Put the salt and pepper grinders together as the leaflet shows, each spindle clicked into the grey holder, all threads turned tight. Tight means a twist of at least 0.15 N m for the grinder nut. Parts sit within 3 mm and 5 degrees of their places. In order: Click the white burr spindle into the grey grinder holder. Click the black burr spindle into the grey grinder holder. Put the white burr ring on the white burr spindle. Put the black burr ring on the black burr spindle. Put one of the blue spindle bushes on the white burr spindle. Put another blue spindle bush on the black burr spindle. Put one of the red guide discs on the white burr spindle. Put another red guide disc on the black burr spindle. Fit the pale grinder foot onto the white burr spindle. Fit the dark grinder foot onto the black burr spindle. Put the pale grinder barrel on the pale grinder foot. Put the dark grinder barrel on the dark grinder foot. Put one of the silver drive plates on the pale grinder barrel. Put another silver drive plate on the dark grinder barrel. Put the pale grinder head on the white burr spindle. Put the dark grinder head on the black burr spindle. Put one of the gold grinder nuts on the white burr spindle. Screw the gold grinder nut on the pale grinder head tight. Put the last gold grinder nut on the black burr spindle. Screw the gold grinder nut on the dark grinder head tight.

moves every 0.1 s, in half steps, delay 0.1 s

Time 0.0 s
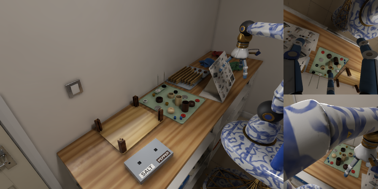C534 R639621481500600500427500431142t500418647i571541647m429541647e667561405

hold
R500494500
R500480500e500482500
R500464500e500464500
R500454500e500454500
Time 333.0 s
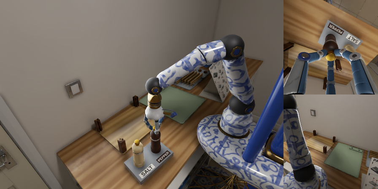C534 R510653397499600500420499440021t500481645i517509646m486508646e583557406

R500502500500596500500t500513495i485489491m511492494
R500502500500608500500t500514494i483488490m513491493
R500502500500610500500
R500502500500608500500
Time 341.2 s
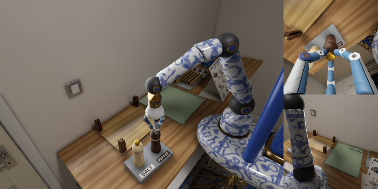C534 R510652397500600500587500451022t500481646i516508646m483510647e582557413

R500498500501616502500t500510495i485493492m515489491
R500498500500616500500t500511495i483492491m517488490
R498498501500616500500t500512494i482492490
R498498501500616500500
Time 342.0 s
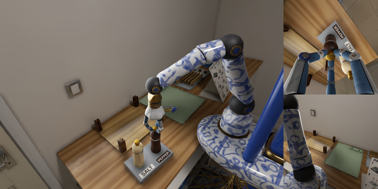C534 R510652396499600500444500417020t500482645i516508646m485510646e583557407

R498498501500616500500
R498498501501616502500
R500498500501616502500
R501498502498616501500
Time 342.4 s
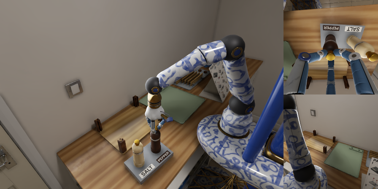C534 R510652396500600501401500486020t500481645i516507646m485509646e583557405

R501498502498618501500i482494490m516488490
R501498502500616500500
R500498500500616500500
R501498502501616502500e503502478
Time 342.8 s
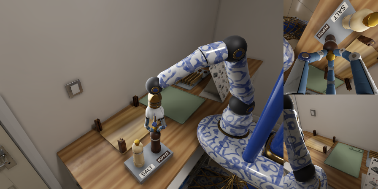C534 R510652396499600500424500564020t500481645i515508645m485509646e584557402

R501498502501616502500
R500498500500616500500
R501498502498616501500
R501498502500616503500
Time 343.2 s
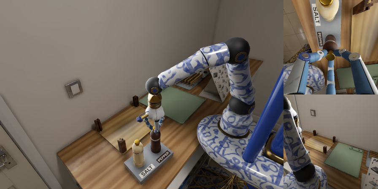C534 R510652397500600500497500600020t500481645i515508645m485509646e584558398

R500496500501616502500
R500496500500616500500
R498498501501610502500
R500498500501580502500
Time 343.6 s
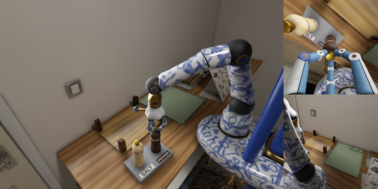C534 R510652397500600500579500562020t500482645i515508645m484509646e585559394

R500496500500546500500
R498496501500520500500
hold
Ri484492491m518488489
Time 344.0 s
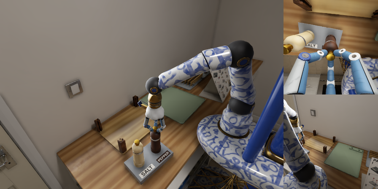C534 R510652397500600500594500535020t500482645i515509645m484509646e585559392

hold
Rt500509496i488494494m514490492
R498496501498494501500t500503499i496498498m505497498
R498496501500490500500t500499500i500501500m499500500
R500498500500482500500t500499500i501501500m499501500
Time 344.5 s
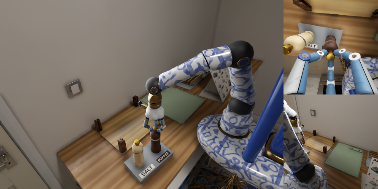C534 R510652397499600500593501537021t500481645i515509646m483510647e585559393

R500500500500470500500t500498500i502501500m499501500
R501500502500436500500t500497500i502500500m499501500e502498506
R501500502500404500500i502500500m499501500
R500500500502388499500t500499500m499501499
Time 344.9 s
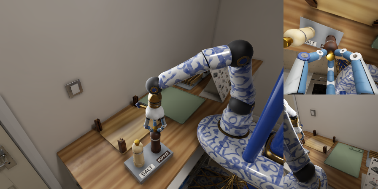C534 R510652397499600500581500558026t500479645i517510646m481511647e585559394

R500500500502384499500t500499500i503501500m498502499
R500500500500384500500t500498501m498501500
R500500500499384498500i503502500m498501500
R500498500499384498500t500498501i502501501
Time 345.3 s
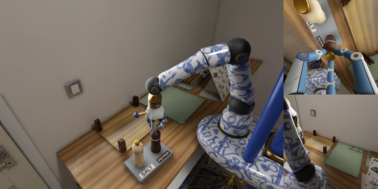C534 R510652397499600500502500600031t500477646i520511646m480512646e584558399

R499500498500384500500
R500500500500384500500
R500500500502384499500e497498510
R500500500500384497500
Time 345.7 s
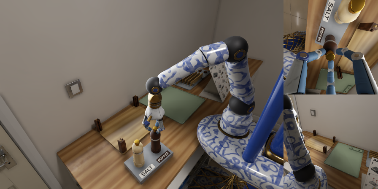C534 R510652397499600500435499576033t500476647i521512647m479512646e584557402

R500500500499384498500
R501500502500384500500
R501498502500384500500
R502498499500384500500
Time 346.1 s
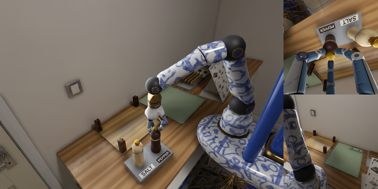C534 R510652397499600500400499502033t500476647i521512647m479512646e584557404

R500500500500384500500
R500500500500384500500e498502507
R500500500502384499500
R502500499502384499500
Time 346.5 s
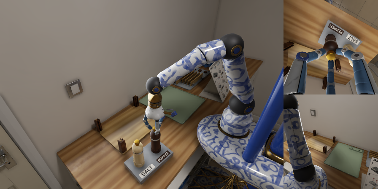C534 R510652397499600500431499427033t500476647i521512647m479512646e583557407

R501500502500384500500
R501498502499386498500
R500498500500386500500
R499500498500384500500
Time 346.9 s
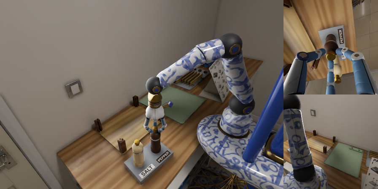C534 R510652397499600500508500400033t500476647i521512647m479512646e583557410

R500500500500384500500
R500500500500384500500
R500500500500390500500e500500507
R503500500500418500500
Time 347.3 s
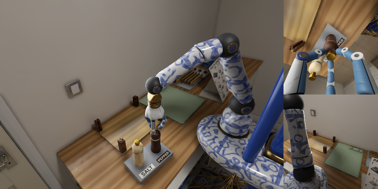C534 R510652397499600500585501447033t500476647i521512647m479512646e582557414

R502498499500452500500
R500498500500480500500
hold
hold
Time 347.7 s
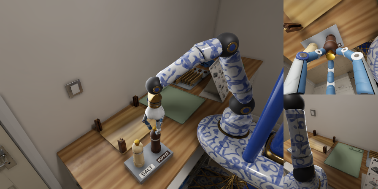C534 R510652397500600500597500476033t500476647i521512647m479512646e582557414

R501500502500504500500t500503500i497498500m502499500
R501500502500508500500t500505500i495497500m504498500
R500500500500510500500t500505500
R500500500500512500500t500505500i495497500m504498500
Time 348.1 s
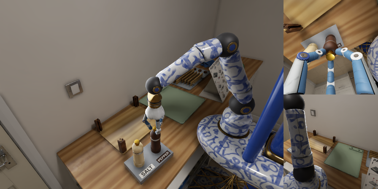C534 R510652397500600500596500473027t500479647i518510647m481511646e582557414

R500500500500518500500m504498500
R500500500500528500500t500503498i495497497m504497498
R500500500500562500500t500508496i488494493m511493494
R500500500500594500500t500514493i481491489m516489490
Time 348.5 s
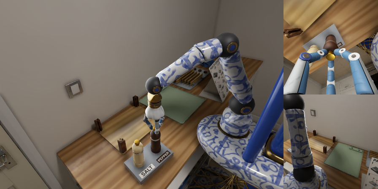C534 R510652397500600500592500461023t500481647i517509647m483511647e582557414

R500498500500612500500t500514493i481491489m517489490
R500498500500616500500
R499498498500616500500
R499498498500616500500
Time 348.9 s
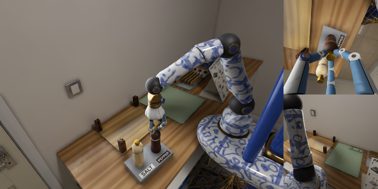C534 R510652397500600500531500405020t500483646i516508646m484510646e583557411

R498498501501616502500m515488491
R498498501500616500500
R498498501500616500500
R498498501500616500500
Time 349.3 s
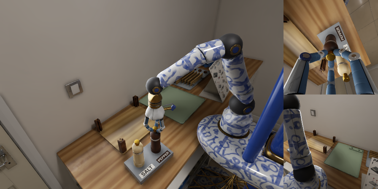C534 R510652397499600500451500413020t500482646i516507646m485510646e583557408

R498498501500616500500i480493490e502500479
R498498501500616500500
R498498501501616502500
R498498501501618502500
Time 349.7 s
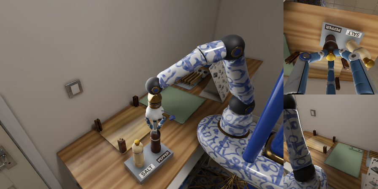C534 R510652396500600500405500468020t500482646i516508646m484510646e583557405

R498498501500616500500
R500498503500616500500
R500498503501616502500
R500498503501616502500
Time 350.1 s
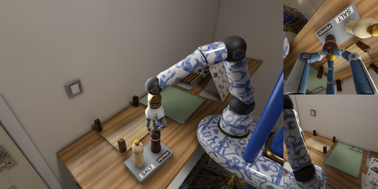C534 R510652396500600500419500558020t500482646i515508646m484509646e584557402

R500498503498616501500
R501498502498616501500
R501498502501616502500
R501498502501616502500e505504476
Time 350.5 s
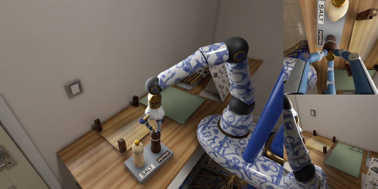C534 R510652396499600500478500598020t500482646i515508646m484509646e584558400

R501498502500616500500
R501496502498616501500
R501496502501616502500
R501498502501608502500
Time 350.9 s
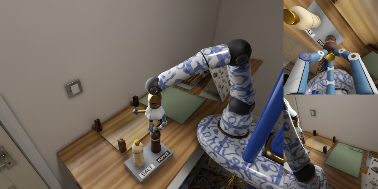C534 R510652397500600500558500581020t500482646i515508646m483509646e585559395

R500498500500570500500
R500496500500528500500
hold
Ri482493490m517489490
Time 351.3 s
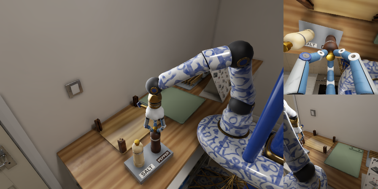C534 R510653397500600500591500541020t500482646i515508646m483509646e585559392

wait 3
R500494500
hold
hold
R501494502500496500500t500510496i486494493m513491493
R500494500500490500500t500503499i495498498m505497498
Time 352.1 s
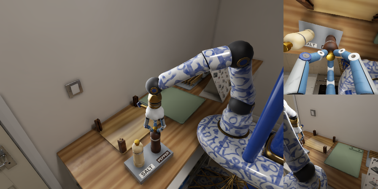C534 R510652397500600500590500543020t500482646i515508646m483509646e585559393

R500494500500482500500t500499500i501500500m500501500
R500496500500470500500i501500500m499501500
R501498502500438500500t500498499i502500499m499501499
R501500502500404500500t500498499i502501499m499501499
